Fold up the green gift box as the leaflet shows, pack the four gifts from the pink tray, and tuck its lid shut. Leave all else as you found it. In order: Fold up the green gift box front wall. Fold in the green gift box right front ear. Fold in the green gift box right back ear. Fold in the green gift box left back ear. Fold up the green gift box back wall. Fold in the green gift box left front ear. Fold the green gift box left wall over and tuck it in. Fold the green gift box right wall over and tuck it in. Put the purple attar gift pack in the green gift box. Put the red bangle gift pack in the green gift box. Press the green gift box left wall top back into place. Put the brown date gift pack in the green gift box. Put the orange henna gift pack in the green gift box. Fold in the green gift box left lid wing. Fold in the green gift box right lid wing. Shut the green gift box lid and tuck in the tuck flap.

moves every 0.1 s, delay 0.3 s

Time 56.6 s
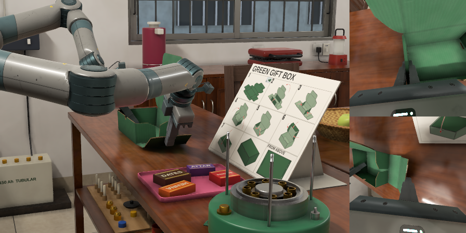C511 R495595639481583553529556422000e455540537 L465600717554582520535500406009e397501769

R484472533479503484500
R482478536478503483500e519459555
R481485538479502482500e517460562
R484490539480502481500
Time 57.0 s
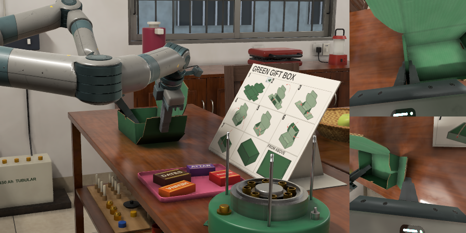C511 R491587647492591541532541415000e460530546 L465601717554582520535501406009e397501769

R487495537483501480510
R492501530488501481500
R496506521493500483540
R497512517500499484500
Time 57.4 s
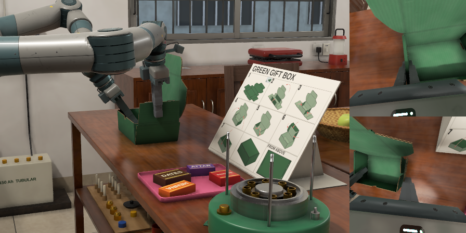C511 R487579658510598518534514407000e465517565 L465600717555581520534500406009e397502769

R495520520505498484540
R493529523508497484500
R494531519508497484500
R495528513507498486494
